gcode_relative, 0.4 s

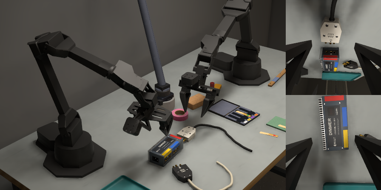R 259 -267 116, -3 35 -94, 97 22 5, 66. L 225 -57 92, 10 -40 -91, 98 22 1, 66. Camera 1216 -1137 942, -67 57 -47, 66 75 -3

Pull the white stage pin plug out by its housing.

M2
